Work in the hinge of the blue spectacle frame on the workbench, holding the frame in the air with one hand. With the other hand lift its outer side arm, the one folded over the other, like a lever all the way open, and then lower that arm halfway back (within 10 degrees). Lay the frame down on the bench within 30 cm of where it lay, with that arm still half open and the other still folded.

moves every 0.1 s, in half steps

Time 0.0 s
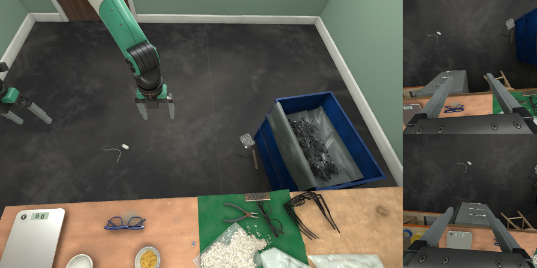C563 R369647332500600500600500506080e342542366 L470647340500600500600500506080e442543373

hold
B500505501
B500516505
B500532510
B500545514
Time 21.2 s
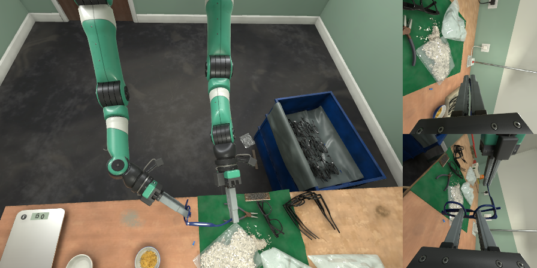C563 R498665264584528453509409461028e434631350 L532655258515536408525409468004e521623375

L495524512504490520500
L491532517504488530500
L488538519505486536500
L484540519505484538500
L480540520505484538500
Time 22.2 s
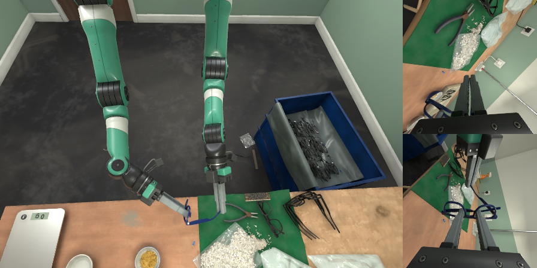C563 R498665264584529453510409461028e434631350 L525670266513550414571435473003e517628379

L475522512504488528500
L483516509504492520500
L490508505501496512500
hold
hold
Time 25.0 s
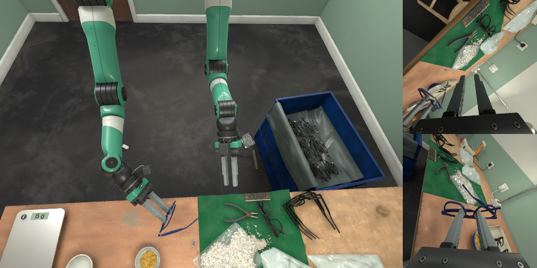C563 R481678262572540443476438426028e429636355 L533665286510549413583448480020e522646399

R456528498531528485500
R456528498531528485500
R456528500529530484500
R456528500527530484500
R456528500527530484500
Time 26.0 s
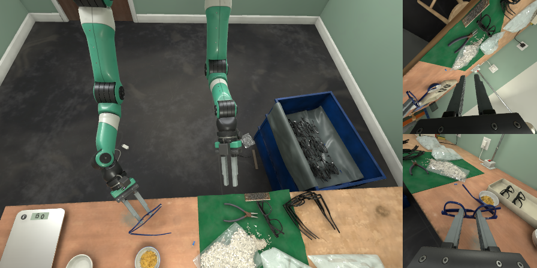C563 R460690261554551433429485431028e425642361 L533665286510549413583448480020e522646399

R460526503521528482500
R468530503515524487500
R480534502509516491500
R490534501506508496500
R496528500
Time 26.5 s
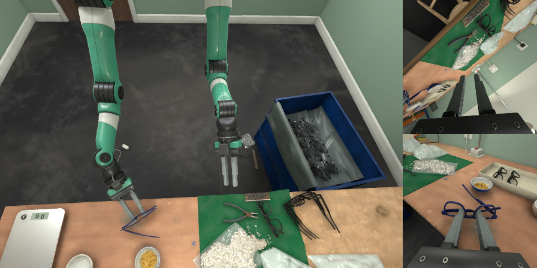C563 R454697262548553430418500443028e423643362 L533665286510549413583448480020e522646399

R498518498
R498512500
hold
hold
hold
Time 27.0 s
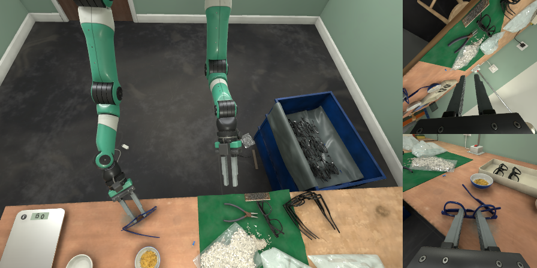C563 R453700262548554431418500443028e423641360 L533665286510549413583448480020e522646399

R502500500500500500514
hold
hold
hold
R498498500
R496496504
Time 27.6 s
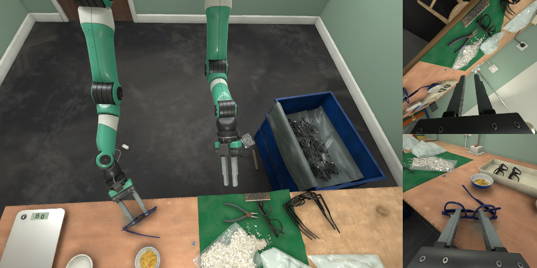C563 R454700262548554431418500443042e423641360 L533665286510549413583448480020e522646399

R493492509
R489484517
R484478523
R480466530496502500500
R477458534494504498500
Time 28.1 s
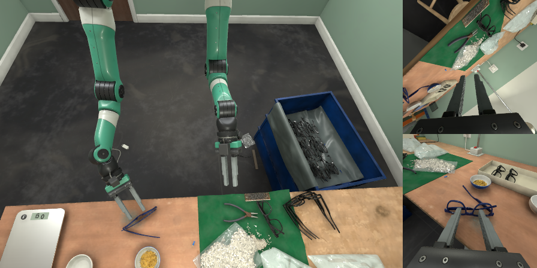C563 R451696266548553430418500443042e422646368 L533665286510549413583448480020e522646399

R475450536490508499500
R475448536490510499500
R480456530490508499500
R486466523492506499500
hold
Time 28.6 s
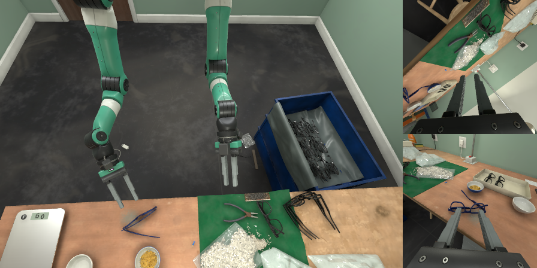C563 R445685274543548424414496449042e422653382 L533665286510549413583448480020e522646399

R498492504
hold
hold
hold
hold
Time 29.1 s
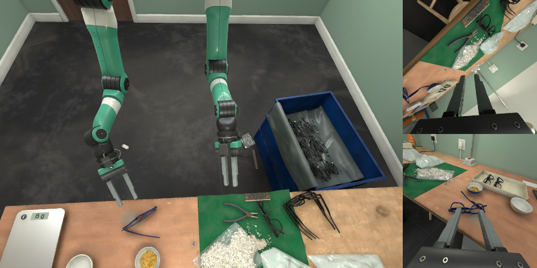C563 R445684274543547423414496449042e422653383 L533665286510549413583448480020e522646399

hold
hold
hold
hold
hold
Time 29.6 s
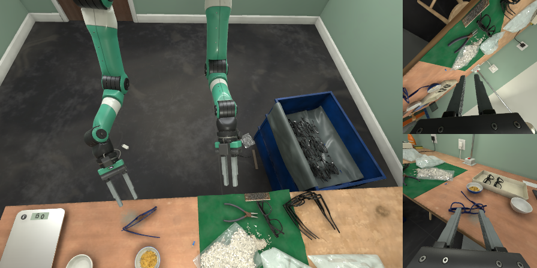C563 R445684274543547423414496449042e422653383 L533665286510549413583448480020e522646399

done
